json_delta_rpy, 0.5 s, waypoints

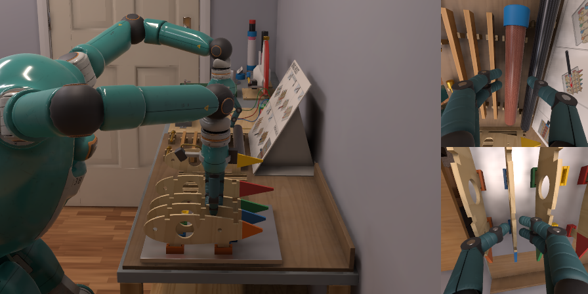R 490 -289 103, -2 12 -99, 1 99 12, 15, tips 0 -17 145, 12 15 147, -12 15 147. L 507 422 95, 3 0 -100, 100 1 3, 42, tips 0 30 146, 12 -29 147, -12 -29 147. Base. Camera 504 -1585 628, 0 96 -29, 100 0 1

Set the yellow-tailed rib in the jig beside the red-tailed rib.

{"right": {"position": {"x": 0.5, "y": 23.1, "z": 32.3}, "thumb": {"thumb_x": 0.0, "thumb_y": -0.9, "thumb_z": -0.1}, "index": {"index_x": 0.0, "index_y": 0.3, "index_z": 0.0}, "middle": {"middle_x": 0.0, "middle_y": -0.1, "middle_z": 0.0}}, "left": {"grip": 0.34, "thumb": {"thumb_x": 0.0, "thumb_y": -0.1, "thumb_z": 0.0}, "index": {"index_x": 0.0, "index_y": -0.2, "index_z": 0.1}, "middle": {"middle_x": 0.0, "middle_y": -0.2, "middle_z": 0.1}}, "base": {"forward": -0.1, "left": 0.1, "turn_left": 0.0}}
